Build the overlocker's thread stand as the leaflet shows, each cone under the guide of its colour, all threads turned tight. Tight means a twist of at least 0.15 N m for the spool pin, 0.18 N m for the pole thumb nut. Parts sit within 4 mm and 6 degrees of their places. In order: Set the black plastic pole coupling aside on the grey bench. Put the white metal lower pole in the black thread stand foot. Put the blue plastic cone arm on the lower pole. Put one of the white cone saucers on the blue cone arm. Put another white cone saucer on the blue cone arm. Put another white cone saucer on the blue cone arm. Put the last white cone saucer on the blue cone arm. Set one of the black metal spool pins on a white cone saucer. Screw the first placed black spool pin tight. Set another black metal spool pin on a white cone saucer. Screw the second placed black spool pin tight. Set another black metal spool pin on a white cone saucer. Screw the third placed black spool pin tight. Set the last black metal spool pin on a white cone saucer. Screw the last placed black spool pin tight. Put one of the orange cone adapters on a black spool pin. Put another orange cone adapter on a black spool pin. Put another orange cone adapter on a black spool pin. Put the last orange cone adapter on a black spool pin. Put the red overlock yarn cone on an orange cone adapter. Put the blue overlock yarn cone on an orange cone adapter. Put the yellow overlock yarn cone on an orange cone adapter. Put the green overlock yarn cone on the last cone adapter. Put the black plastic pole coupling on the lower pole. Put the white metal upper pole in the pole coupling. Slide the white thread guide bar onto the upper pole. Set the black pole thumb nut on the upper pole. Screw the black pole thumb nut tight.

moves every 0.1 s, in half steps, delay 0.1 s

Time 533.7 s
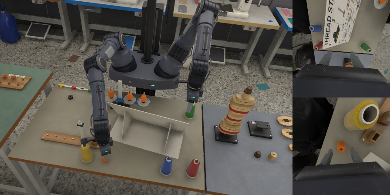C545 R463762407500600500463500593057e448670477 L565698441500600500514500599060e579608512

R499540502
R499526504
R499510504
hold
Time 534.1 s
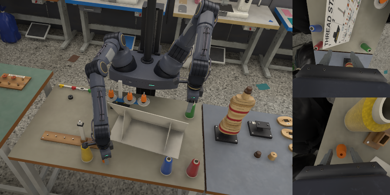C545 R463771407500600500463500593057e449676476 L565698441500600500514500599060e579608512

R501498503
R501498503500500500466
hold
R499498502
hold
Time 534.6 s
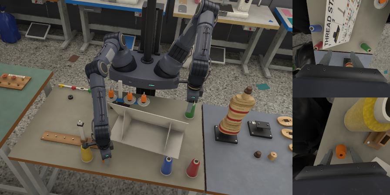C545 R463771407500600500463500593057e449676476 L565698441500600500514500599060e579608512

hold
hold
hold
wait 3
R499484502 L502500494500496500508
